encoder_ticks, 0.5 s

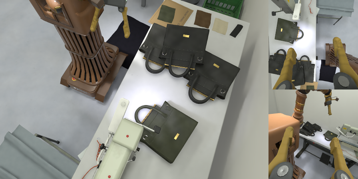R joints 149 43 39 102 36 -77 85, 355 -93 1239, -41 91 -7, 91 41 -7, 100. L joints 163 -19 -77 103 -134 82 -64, 310 460 1232, 43 6 -90, 23 -97 5, 100. Torso joints 319. Camera 667 704 1750, -35 -15 -93, -41 91 1
3744,2534,2497,3207,2455,1177,3015,100,3905,1833,1167,3217,518,2986,1324,100,319

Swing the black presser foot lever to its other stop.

3742,2533,2497,3207,2456,1177,3014,100,3842,1882,1135,3174,569,2979,1363,67,319
